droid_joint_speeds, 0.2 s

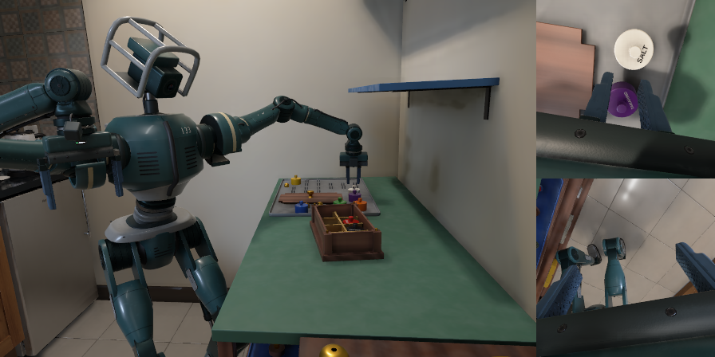R joints 114 62 -86 114 -68 108 -125, 372 -273 270, 0 0 -100, 0 -100 0, 110. L joints 32 111 -71 64 115 -66 -95, 151 777 80, -11 12 -99, 75 66 0, 30. Torso joints 313. Base. Camera 1141 -403 443, -78 58 -22, 60 79 -5

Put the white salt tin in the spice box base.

[0.00, 0.00, 0.00, 0.00, 0.00, 0.00, -0.01, 0.00, -0.03, -0.14, -0.12, -0.43, 0.00, -0.01, 0.01, 0.73, 0.000, 0.000, 0.000, 0.00]
